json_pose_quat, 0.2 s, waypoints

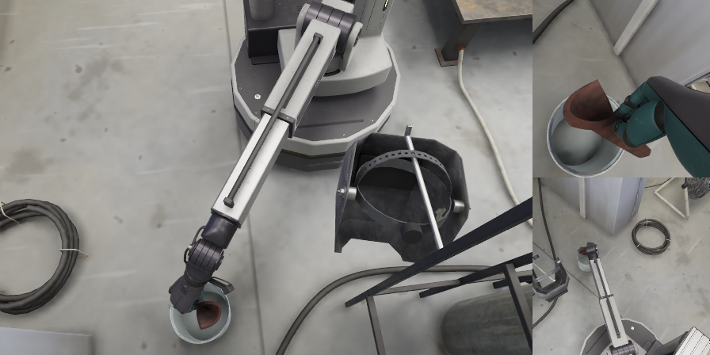R 757 -474 257, 1 8 -100, 60 -80 -6, 0, tips 16 46 119, 23 57 122, 8 55 124, -12 48 120, -28 50 106. Camera 900 -301 1433, -39 6 -92, 12 99 1
{"arm": {"position": [0.757, -0.474, 0.257], "rotation": [0.039, -0.948, -0.316, -0.016], "gripper": 0.000, "thumb": [0.016, 0.046, 0.119], "index": [0.023, 0.057, 0.122], "middle": [0.008, 0.055, 0.124], "ring": [-0.012, 0.048, 0.120], "little": [-0.028, 0.050, 0.106]}}

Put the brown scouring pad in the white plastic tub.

{"arm": {"position": [0.778, -0.463, 0.249], "rotation": [0.003, -0.932, -0.362, -0.004], "thumb": [0.021, 0.074, 0.101], "index": [0.020, 0.033, 0.112], "middle": [0.005, 0.040, 0.117]}}
